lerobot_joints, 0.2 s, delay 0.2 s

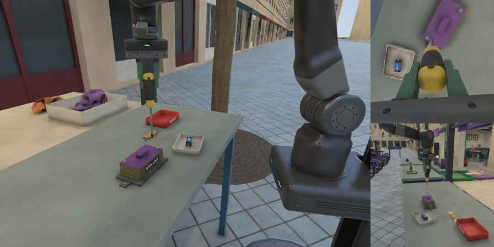R joints -12 29 71 0 80 84, 575 45 272, 0 0 -100, 95 32 0, 31. Torso joints 478. Base. Camera 364 643 404, 16 -91 -38, -99 -17 0
{"j1.pos": -12.3, "j2.pos": 29.1, "j3.pos": 71.0, "j4.pos": 0.0, "j5.pos": 79.8, "j6.pos": 83.7, "grip.pos": 28, "t1.pos": 477.9, "forward.pos": 0.0, "left.pos": 0.0, "turn_left.pos": 0.0}

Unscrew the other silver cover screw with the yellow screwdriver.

{"j1.pos": -11.0, "j2.pos": 27.8, "j3.pos": 74.4, "j4.pos": 0.0, "j5.pos": 77.8, "j6.pos": 122.2, "grip.pos": 0, "t1.pos": 477.9, "forward.pos": 0.0, "left.pos": -0.1, "turn_left.pos": 0.0}
